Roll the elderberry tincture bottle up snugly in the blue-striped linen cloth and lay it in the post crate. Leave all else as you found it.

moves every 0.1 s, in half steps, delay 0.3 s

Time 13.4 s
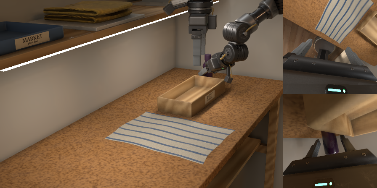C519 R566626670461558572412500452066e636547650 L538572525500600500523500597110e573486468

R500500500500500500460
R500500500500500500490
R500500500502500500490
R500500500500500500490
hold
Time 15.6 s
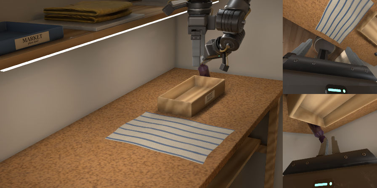C519 R556606642459559570413497451005e606521629 L538572524500600500523500597110e574485469

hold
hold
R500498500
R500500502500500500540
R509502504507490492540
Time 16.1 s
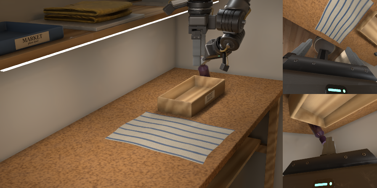C519 R556607643460559570412497452000e606521628 L538572525500600500524500597110e574485469

R523504509517476484540
R532504514523464476540
R538506516527460474536
R538508516528458471500
R538508516528458471500
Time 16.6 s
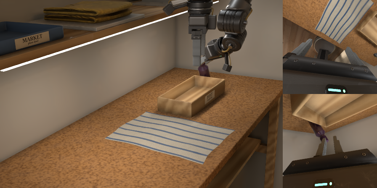C519 R558607643457558570416504445030e607521630 L538572525500600500523500597110e574485469

R532506514525464476500
R527504510520470481500
R517502504513482487500
R507500503505492495500
hold
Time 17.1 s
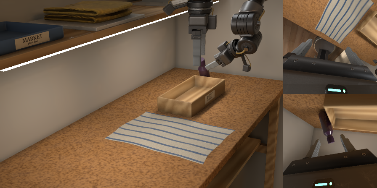C519 R567609648446553566445538425066e620525640 L538572525500600500523500597110e574485469

hold
hold
R490514510500502500500e513526512
R479528525500504502500e527550523
R473536537500506502500e537562527
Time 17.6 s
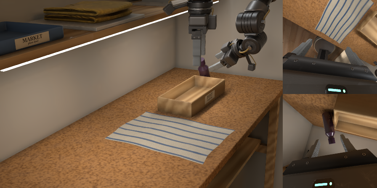C519 R569609649444552564454545423066e627528644 L538572525500600500523500597110e574485469

R471534537500506502497e533558521
R474528530e531548518
R478520523500502502496e532542514
R482516520e529534512
R485514518e524528509
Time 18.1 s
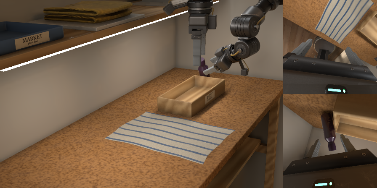C519 R564616655446551567451545425066e633538648 L538572525500600500523500597110e574485469

R492508510
R497502503
hold
R500500498502500500460
R500500500500500500460
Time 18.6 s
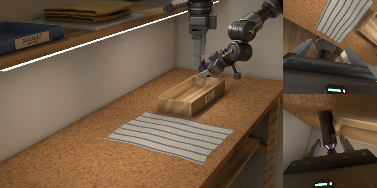C519 R560620660446551567449545426062e639546650 L538572525500600500523500597110e574485469

R500500500500500500460
hold
R502500498500500500460
R502500498500498500490
R500500498500498500490
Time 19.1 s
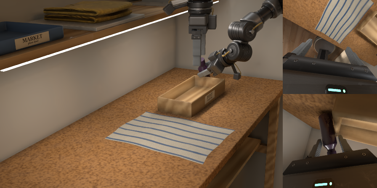C519 R560620660446551567450545426047e639546650 L538572525500600500523500597110e574485469

R500500500500500500490
hold
hold
hold
hold
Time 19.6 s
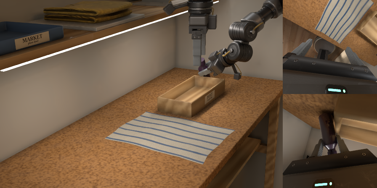C519 R560620660446550567450545426043e639546651 L539572525500600500523500597110e574485469

R502474498e511502502
R505444497e515492503
R507418496498500500500e513478503
R506406490497502503500e499456496
R502408471480506511500
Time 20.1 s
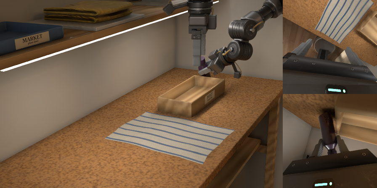C519 R560617660446551567450545426043e640547651 L538572525500600500523500597110e574485469

R495418448463512516500e494438491
R487446421451516519500e474432483
R474470401447518520500e456436477
R468494390445520518500e446440471
R465506387444520516500e446454471
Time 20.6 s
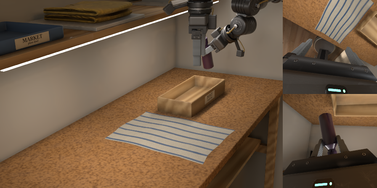C519 R561596652445559559443526422043e642537650 L538572525500600500523500597110e574485469

R463514389444522514500e446468471
R463518389443524512500e447484475
R464522391444524508500e447494475
R464526391444524506500
R462528392444526504500
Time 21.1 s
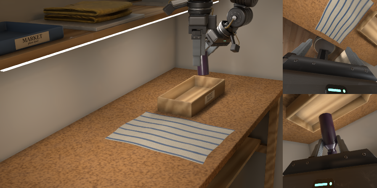C519 R553596625444574536429479433043e629524643 L538572525500600500523500597110e574485469

R462530392445528500500
R464532393444530498500
R465532395446530496500
R465534397447530493500
R465536397446530489500
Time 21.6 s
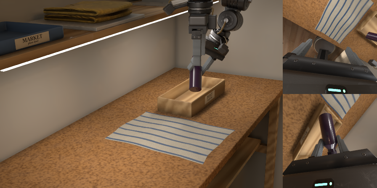C519 R543604597447585510418452469043e615525637 L538572525500600500523500597110e574485469

R465538397448530487500
R466540399449530484500e452548470
R466544401451530480500e454550467
R469548404450530478500e458556466
R470554408452530476500
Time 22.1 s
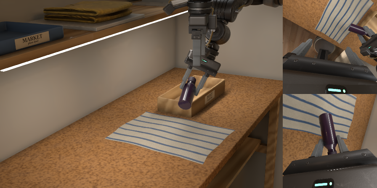C519 R534614570455588483411457515043e602535630 L538572525500600500523500597110e574485469

R474558418456528475500
R481556443465522479500
R491546467474516485500
R495526487486510491500
R499508496
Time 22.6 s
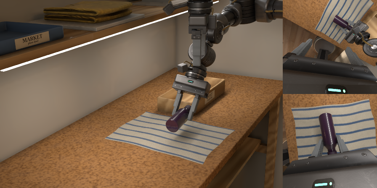C519 R527628547466584457414491550043e591551621 L538572525500600500523500597110e574485469

hold
hold
hold
R500500500
R500504500
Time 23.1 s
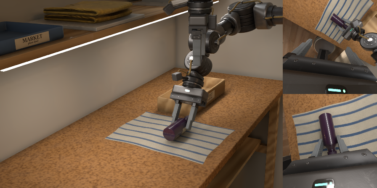C519 R526633544468582452417500555043e590558619 L538572525500600500523500597110e574485469

R500506500
R500508500
R500510500
R500510500
hold
R502498500
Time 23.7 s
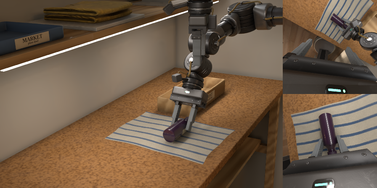C519 R526634544469582452417500555043e590559619 L538572525500600500523500597110e574485469

hold
hold
hold
hold
hold
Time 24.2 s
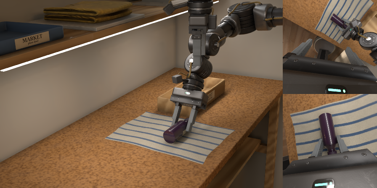C519 R526635544468582452417500555043e590560619 L538572525500600500523500597110e574486469

R500500500500500500517
hold
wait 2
R500500500
hold
R502494502
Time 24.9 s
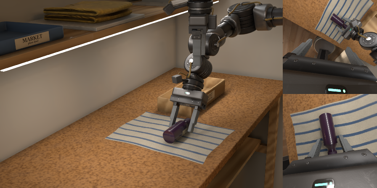C519 R526635544468582452417500555060e590560619 L538572525500600500523500597110e574485469

R506484507
R509470514
R512458518500500500503
R512460516
hold
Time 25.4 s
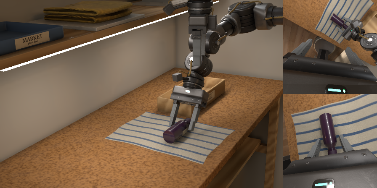C519 R527633545468582452417500555060e591559620 L538572525500600500523500597110e574485469

hold
hold
R500500500
hold
hold
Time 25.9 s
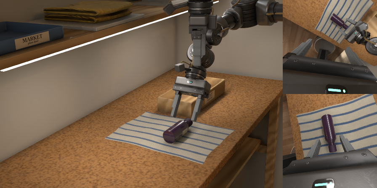C519 R529627547468582452417500555063e593555623 L538572525500600500523500597110e574486469

R517478511509500494491 L500526490502484500486
R541462520518500488476 L497558478503468497461
R580472509527500482500e494436491 L494590464505450495500
R613504492534500476488e480444474 L493608457505438495460
R620534480538498475500 L494618456505432493460
R607554476536498476500 L495620458505432493463
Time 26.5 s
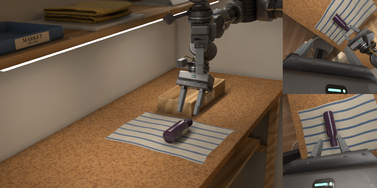C519 R534622550473587459417500556041e593550623 L538580522501600501509498600095e570488466

R578560483528500479500 L493622461505432493500
R547554490521500485500 L494622464502432491500
R523532495 L497622470502432491500
R510512500 L499616476502436491500
R502500502 L499590484503450493500
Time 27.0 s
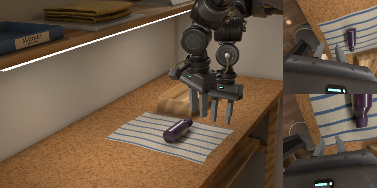C519 R559632546490598485417500555036e585544612 L537611511505600507450496587036e551507455

L500562492501466494500
L499532496500482498500
R500500500 L502512500500494500500
hold
hold
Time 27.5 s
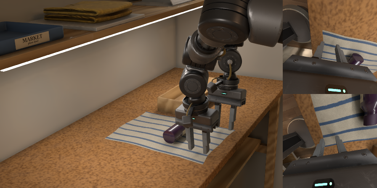C519 R561635545492599488417500555036e582546608 L536635507508599511417500556036e542529449

L500498500
hold
L500500500
R502508500 L498508500
R503518497 L497518503
R502520498 L497520503
R500514498 L498516502
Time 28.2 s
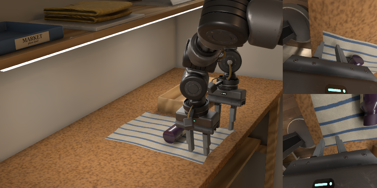C519 R561635545492599488417500555036e582546608 L536635507507599511417500555036e541530449

R500508500 L500510500
R498508500500500500490 L498510500500500500490
R496506501 L497506503
R493506504500500498490 L493506504500500500490
R489506506500500500490 L489506506502500500490
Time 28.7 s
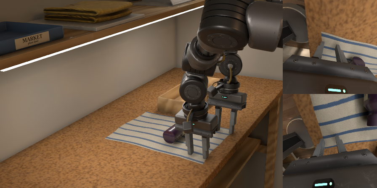C519 R562638545492599488417500555036e582548608 L536638507507599511417500555037e541532450

R488504509500500500490 L485506507502500500490
R486504509500500500490 L485506507500500500491
R488504509500500500492 L488506509500500500491
R488504509500500500492 L488504509500500500495
R490506508 L487504507
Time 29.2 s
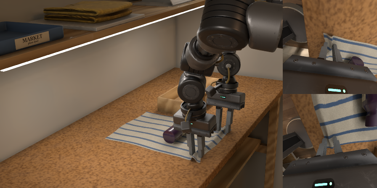C519 R560638546492599488417500555017e582548608 L535638508508599512417500555017e541533451

R491504506 L491506504
R493504506 L493506504
hold
hold
hold
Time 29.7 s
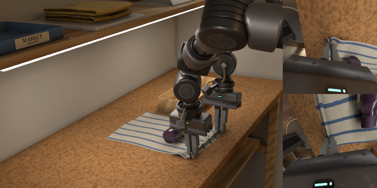C519 R558638547493599488416501555008e583548609 L532638510508599511417501556006e541533452

R488480511500502502500 L487482505500500502500
R480456519 L474456512
R467438528503500503500 L464438520503500505500
R460438531506500507500 L459438527506500507500
R449448536506500509500 L448446534506500509500
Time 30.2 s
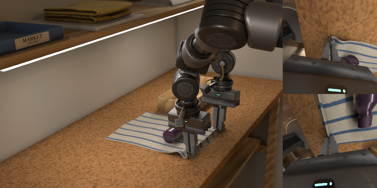C519 R556635549492599488417500555008e583547609 L530636510508599511417500556002e542533453

R441464540508500508500 L439462540506500509500
R434482545508500508500e502480498 L434482545506500509500
R436498545506500509500e499490496 L434500543506500509500
R442510542506500509500 L439512540506500509500e504536538
R447520536506500509500 L449520536504500509500e504544536
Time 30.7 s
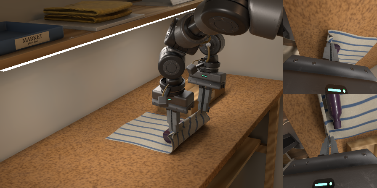C519 R544623557486599493417492555007e585538611 L517622519502599516417492555002e544526457

R454530531504500507500 L455530530504498507500e504550536
R461538527503500505500 L460536525503498505500e503556532
R473542518 L471540519503500503500e501554524
R486542509 L484542510501500504500
R495538503500500502500 L493540504
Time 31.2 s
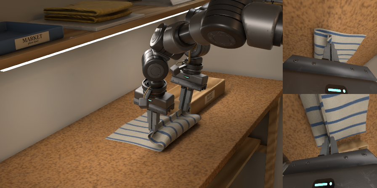C519 R530627567480598497418485555007e584539610 L503627528495598520418485555002e546535467

R500534500500500502505 L498532500500500502510
R502520500 L500518500
R502506500502500500512 L502506498500500500518
R500496500 L502498500
R500494498500500500500 L500494500
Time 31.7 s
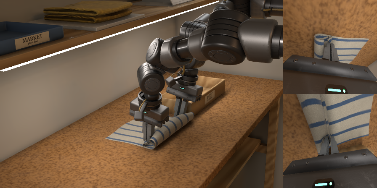C519 R527637569478598497418483554012e583545609 L500637530493598521418483555002e546546472

R500488500 L500488502
R498480500500500500504 L500480502500500500522
R500466500500500502500 L500466500500500502500
R499454496503500503500 L497456497503500503514
R499446486504502501500 L491456479
